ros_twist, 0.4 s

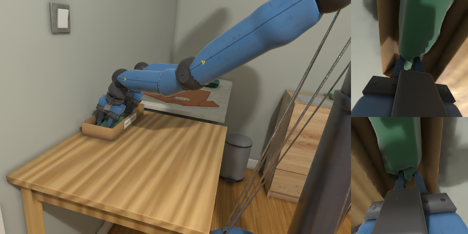R 729 -183 796, 34 4 -94, 93 10 34, 27. L 708 23 797, 34 4 -94, -93 -11 -34, 28. Base. Camera 170 798 1220, 28 -89 -36, -94 -33 11

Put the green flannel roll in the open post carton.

right_twist: {linear: {x: 0.000, y: -0.005, z: 0.036}, angular: {x: 0.00, y: 0.00, z: 0.00}}
right_gripper: {position: 0.028}
left_twist: {linear: {x: 0.000, y: 0.003, z: 0.036}, angular: {x: 0.00, y: 0.00, z: 0.00}}
left_gripper: {position: 0.028}
cmd_vel: {linear: {x: 0.000, y: 0.000}, angular: {z: 0.000}}
